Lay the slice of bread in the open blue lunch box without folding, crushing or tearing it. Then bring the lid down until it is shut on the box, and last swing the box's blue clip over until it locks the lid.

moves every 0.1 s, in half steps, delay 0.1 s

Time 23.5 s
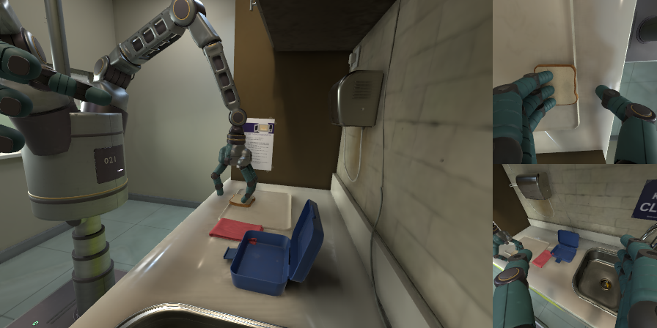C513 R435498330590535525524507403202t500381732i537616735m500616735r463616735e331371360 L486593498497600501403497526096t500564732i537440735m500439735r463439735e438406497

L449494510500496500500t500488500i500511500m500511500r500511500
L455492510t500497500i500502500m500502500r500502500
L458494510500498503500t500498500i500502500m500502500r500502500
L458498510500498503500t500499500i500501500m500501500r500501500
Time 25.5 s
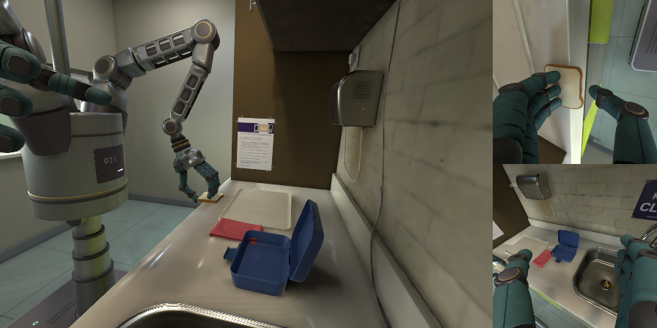C513 R435498330590535525524507403202t500381732i537616735m500616735r463616735e331371360 L450599505542590491412543519066t500548732i537455735m500454735r463454735e449416532

hold
hold
L497498503
L496500502
hold
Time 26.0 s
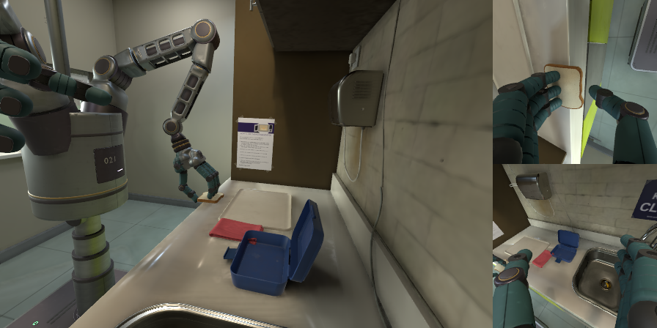C513 R435498330590535525524507403202t500381732i537616735m500616735r463616735e331371360 L450599506541591491411542519066t500548732i537454735m500454735r463454735e449416532

hold
hold
L497504503497500486500t500494500i500506500m500506500r500506500
L497510503495500473500t500489500i500511500m500512500r500511500
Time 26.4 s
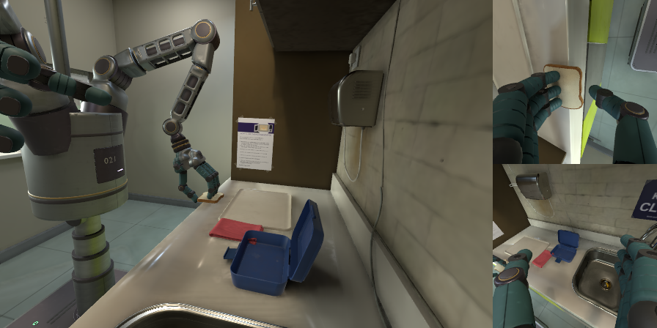C513 R435498330590535525524507403202t500381732i537616735m500616735r463616735e331371360 L450599505542590491412543519066t500548732i537454735m500454735r463454735e449417532

L493512504493500466500t500488500i500512500m500512500r500512500
L493510504492500465500t500488500i500513500m500513500r500512500
L489510503492500465500t500488500i500513500m500513500r500513500
L489508503492502465500t500488500i500513499m500514499r500513499
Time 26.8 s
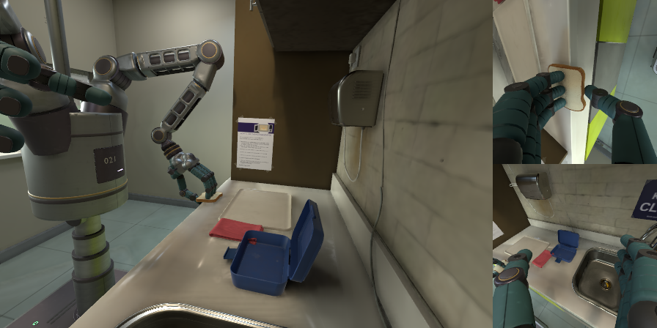C513 R435498330590535525524507403202t500381732i537616735m500616735r463616735e331371360 L450601505561578487424563516041t500535732i537465735m500466735r463466735e455436533

L490506505495500470500t500488500i500514499m500515499r500514499
L492504503495500479500t500499500i500503499m500504499r500503499
L494500503498500487500t500497499i500504499m500504499r500504499
L497498503t500497499i500504499m500505498r500504499
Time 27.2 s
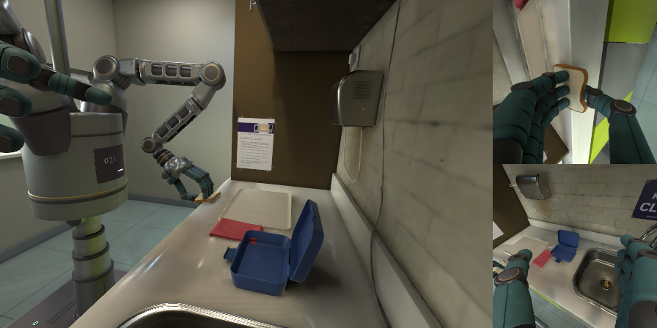C513 R435498330590535525524507403202t500381732i537616735m500616735r463616735e331371360 L450601505574565484436576514023t500526732i537474735m500474736r463474735e458460531

L500496503t500496499
L500494503
L499492501i500503499
L499492501
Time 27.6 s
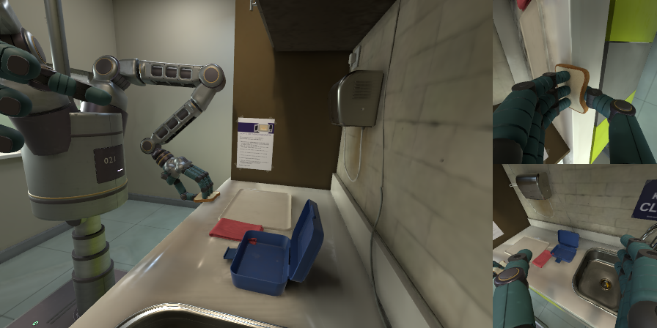C513 R435498330590535525524507403202t500381732i537616735m500616735r463616735e331371360 L449601506575564484437577514018t500523731i537477735m500478735r463478735e458462531

L500490503
L500488503
L500488503
L499490501
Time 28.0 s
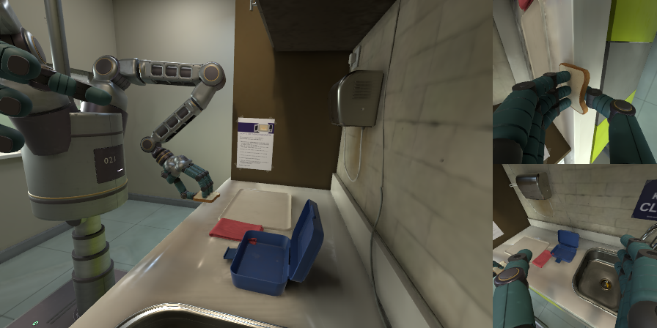C513 R435498330590535525524507403202t500381732i537616735m500616735r463616735e331371360 L450599506575564484437576514016t500523731i537478734m500479734r463479734e458460531

hold
L499496501
L499496501
hold
L499494501
hold
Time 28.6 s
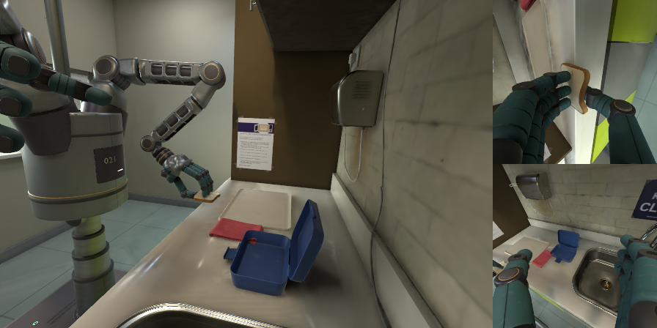C513 R435498330590535525524507403202t500381732i537616735m500616735r463616735e331371360 L450598505575564484437576514016t500523731i537478734m500479734r463479734e458459531

hold
L497496503
hold
hold
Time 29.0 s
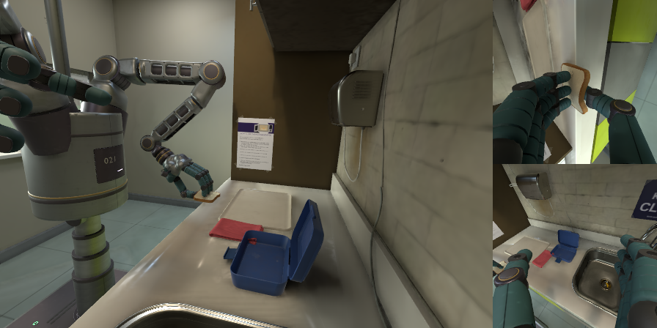C513 R435498330590535525524507403202t500381732i537616735m500616735r463616735e331371360 L450598505575564484437576514015t500523731i537478734m500480734r463479734e458458531

L500496503
L500494503
hold
hold
Lt500499501i500501501m500501501r500502501
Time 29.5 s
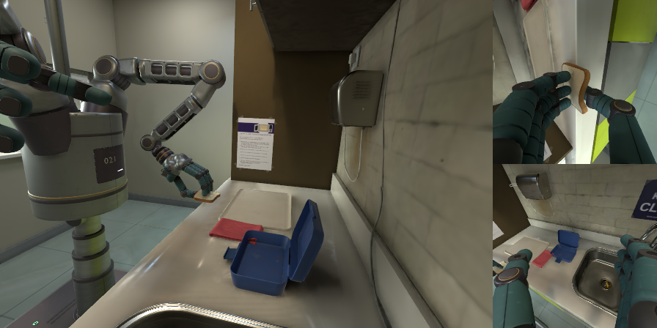C513 R435498330590535525524507403202t500381732i537616735m500616735r463616735e331371360 L450597505575564484437576514015t500523731i537478734m500480734r463479734e458458531

Lt500497501i500504501m500504501r500505501
Lr500504500
Lt500498499i500501499m500501499r500502499
Lt500496499i500502499m500502499r500502499
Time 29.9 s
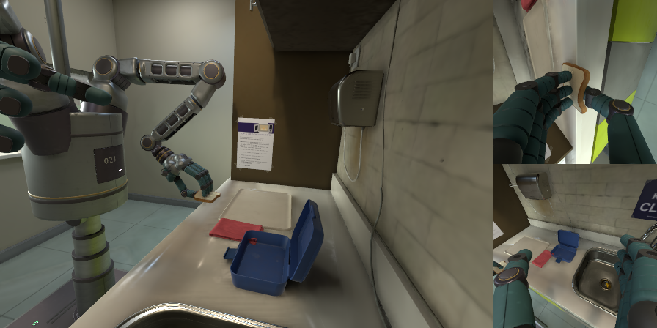C513 R435498330590535525524507403202t500381732i537616735m500616735r463616735e331371360 L450597505575564484437576514011t500521732i537482735m500482735r463482735e458458531

Li500502499m500502499r500502499
hold
hold
hold
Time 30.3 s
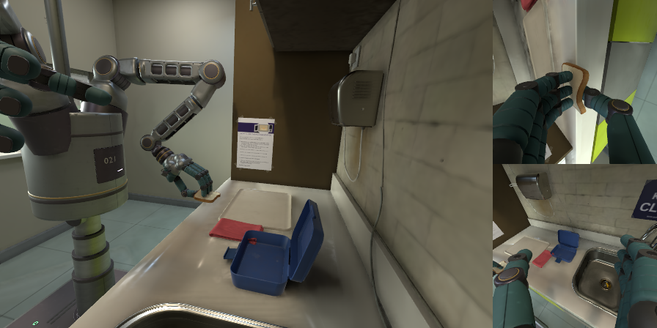C513 R435498330590535525524507403202t500381732i537616735m500616735r463616735e331371360 L450597505575564484437576514008t500519731i537483734m500483734r463484734e458458531

L511484500499506499500
L527470498499512499500
L548452493499518499500
L560440488498522496500
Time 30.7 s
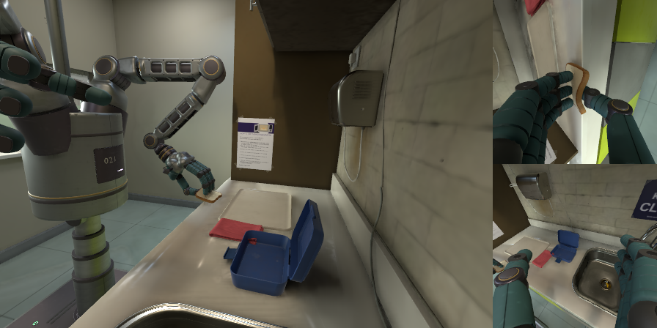C513 R435498330590535525524507403202t500381732i537616735m500616735r463616735e331371360 L453594505574564480439577517007t500519731i537484734m500483734r463484734e457453531

L559428484498528496500
L553424481497530494500
L550424476497532494500
L554428472497530494500
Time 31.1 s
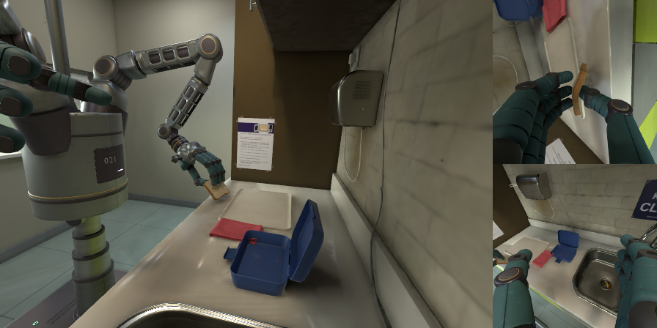C513 R435498330590535525524507403202t500381732i537616735m500616735r463616735e331371359 L466580500571561464446579528007t500518731i537484734m500483734r463484734e453429534

L557434463496528496500
L558440456496526496500e465424505
L555450447497526494500e473442494
L552458439497526494500e479454491
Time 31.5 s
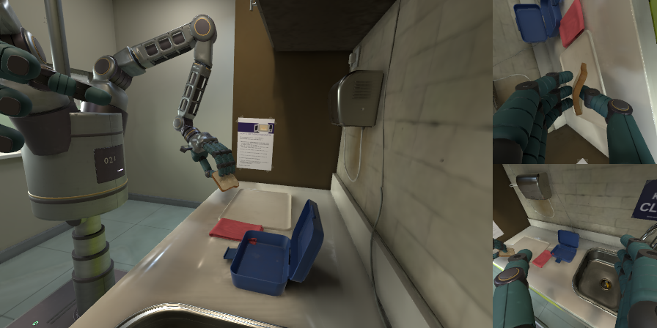C513 R435498330590535525524507403202t500381732i537616735m500616735r463616735e331371359 L477567491564558449455582536007t500518731i537484734m500483734r463484734e446409537

L552468433497530497500e483466492
L553476429499534499500e487476490
L553484423500534500500e494490486
L553488418500532500500e501502479
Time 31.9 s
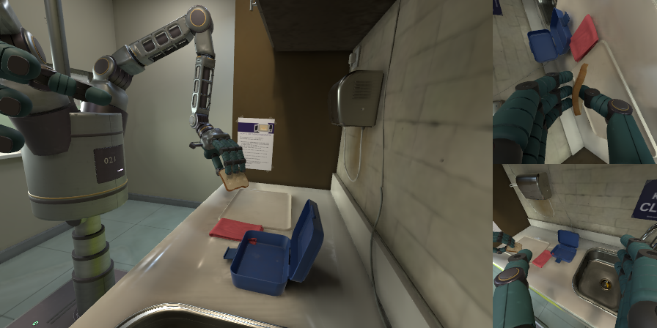C513 R435498330590535525524507403202t500381732i537616735m500616735r463616735e331371360 L488562476551556435466583544007t500518731i537484734m500483734r463484734e442401536

L554490414500530500500e506510476
L554490414500530500500e510518471
L553490415500530500500e513526468
L551492414499530499500e516534463
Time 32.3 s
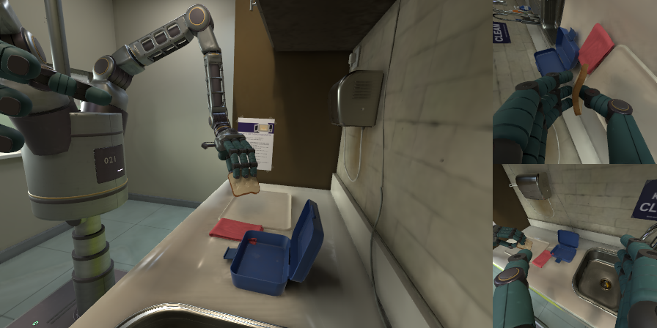C513 R435498330590535525524507403202t500381732i537616735m500616735r463616735e331371360 L499561458535557425476582551007t500518731i537484734m500484734r463484734e442402531

L551490411499530499500e519540457
L550492409497530500500e520548447
L545492408499530499500
L537498406499530499500
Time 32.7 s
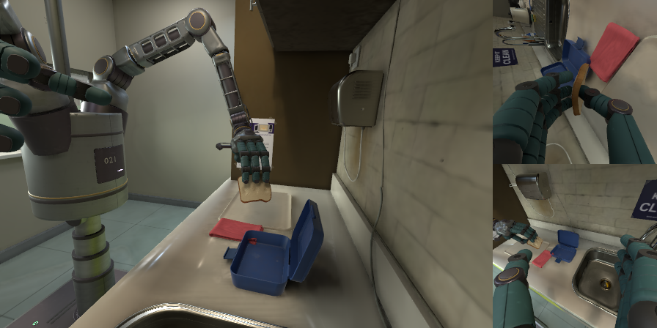C513 R435498330590535525524507403202t500381732i537616735m500616735r463616735e331371360 L510560439516556419488583555007t500518731i537484734m500484734r463484734e445409523

L528498400500526497500
L518502399498520496500
L507504397498516496500
L500506398497516494500
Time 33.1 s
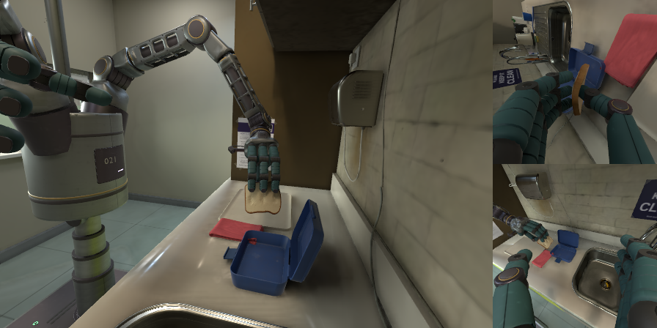C513 R435498330590535525524507403202t500381732i537616735m500616735r463616735e331371360 L515561419500557418500582557007t500518731i537484734m500484734r463484734e448421509

L496506397497518494500
L496508400497518497500
L495508410497516497500
L495506424497512497500
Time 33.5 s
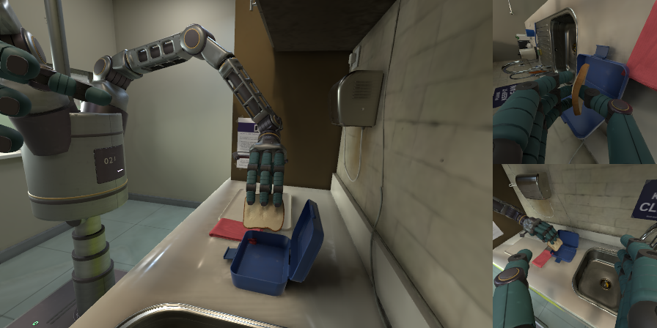C513 R435498330590535525524507403202t500381732i537616735m500616735r463616735e331371360 L515563398488557418509582556007t500518731i537484734m500484734r463484734e448433496

L494502442496508496500
L495500459497506497500
L495498479497502497500
hold
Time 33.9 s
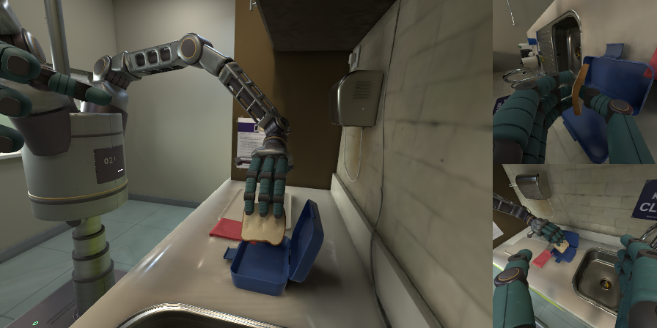C513 R435498330590535525524507403202t500381732i537616735m500616735r463616735e331371360 L514564386483556419515582555007t500518731i537484734m500484734r463484734e447443488

hold
hold
hold
hold
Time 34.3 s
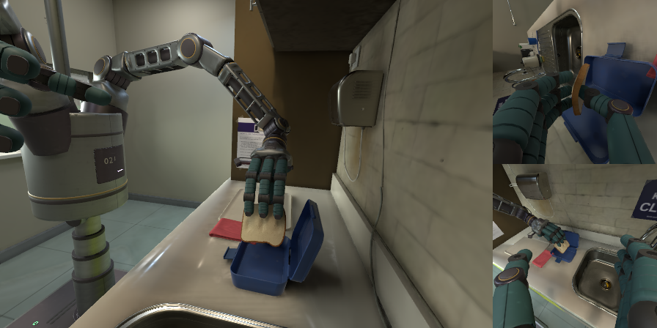C513 R435498330590535525524507403202t500381732i537616735m500616735r463616735e331371360 L514564386484556419515583554007t500518731i537484734m500484734r463484734e447443488

L499494504
hold
hold
hold
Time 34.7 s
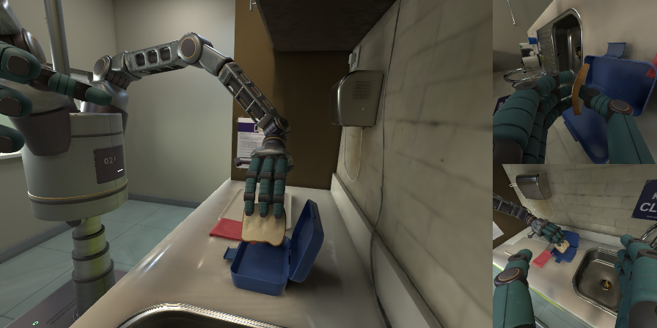C513 R435498330590535525524507403202t500381732i537616735m500616735r463616735e331371360 L514564386484556419515583554007t500518731i537484734m500484734r463484734e447443488

Rt500502500i500498500m500498500r500498500 L497510497
Rt500508500i500492500m500492500r500492500 L495524490
Rt500512500i500488500m500488500r500488500 L495536487
Rt500511500i500489500m500489500r500489500 L497536489
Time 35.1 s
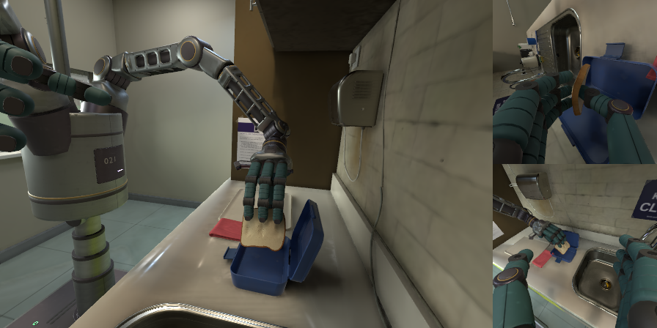C513 R435498330590535525524507403197t500386732i537611735m500611735r463611735e331371360 L514568384483556419515583554007t500518731i537484734m500484734r463484734e447446487

Rt500508499i500489499m500489499r500489499 L495538490501500499500
Rt500507499i500489499m500489499r500489499 L497538492504498498500
Rt500506500i500489500m500489500r500489500 L496538493508498497500
Rt500507500i500488500m500488500r500488500 L496536496515498495500
